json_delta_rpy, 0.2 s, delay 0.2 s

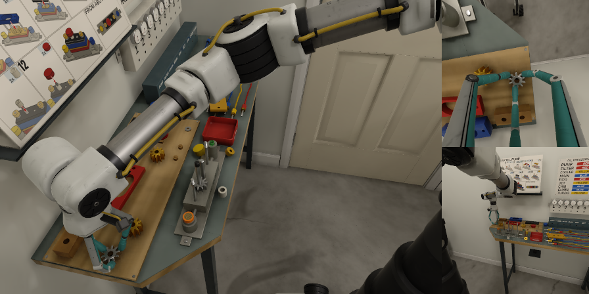R 630 56 16, 0 0 -100, 64 77 -1, 31, tips 0 -20 199, 20 11 200, -20 11 200. Base. Camera 314 303 663, 17 -67 -72, -98 -21 -3

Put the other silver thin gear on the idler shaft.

{"arm": {"position": {"x": -1.4, "y": -3.2, "z": 8.8}, "grip": 0.07, "thumb": {"thumb_x": 0.0, "thumb_y": 4.6, "thumb_z": -2.7}, "index": {"index_x": -13.7, "index_y": -7.8, "index_z": -4.8}, "middle": {"middle_x": 12.8, "middle_y": -7.3, "middle_z": -3.5}}}
